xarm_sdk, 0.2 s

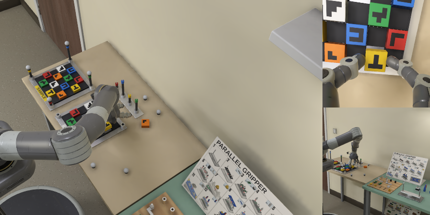R 530 -24 62, 6 21 -98, 100 -2 5, 36, tips 0 -31 176, 30 114 166, 0 28 178, -30 115 166. Base. Camera 18 -880 1476, 43 43 -79, 75 -66 5
arm.set_servo_cartesian([530.3, -24.2, 61.6, 177.0, -11.9, 89.3])
arm.set_gripper_position(199)
arm.move_thumb(0.0, -31.3, 175.7)
arm.move_index(30.3, 114.0, 165.9)
arm.move_middle(0.0, 27.7, 178.2)
arm.move_ring(-30.3, 114.6, 165.5)
base.move(0.0, 0.0, 0.0)

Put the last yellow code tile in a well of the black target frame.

arm.set_servo_cartesian([529.5, -24.3, 57.6, 176.6, -13.7, 88.8])
arm.set_gripper_position(118)
arm.move_thumb(0.0, -30.0, 175.7)
arm.move_index(30.3, 119.5, 161.0)
arm.move_middle(0.0, 24.3, 177.5)
arm.move_ring(-30.3, 119.4, 161.3)
